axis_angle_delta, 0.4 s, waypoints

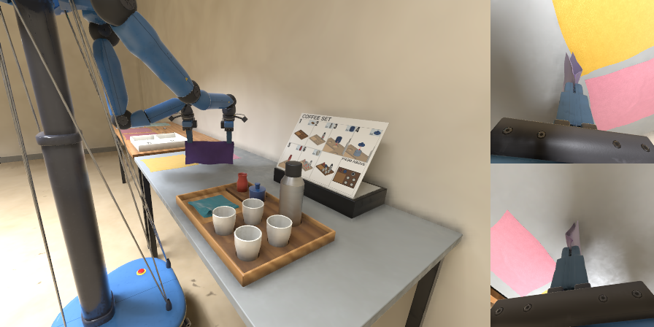R 619 108 962, 8 14 -99, -49 -85 -16, 2. L 429 221 962, 9 13 -99, 50 85 16, 2. Base. Camera -16 -1034 1233, 52 80 -30, 84 -54 2

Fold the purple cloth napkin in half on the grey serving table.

right position: -0.4 1.1 0.1; rotation: 0.12 -0.11 0.99 3.0; gripper: 0.0
left position: -0.9 0.0 -0.1; rotation: 0.23 0.00 0.97 3.1; gripper: 0.0
base: 0.0 0.0 0.0
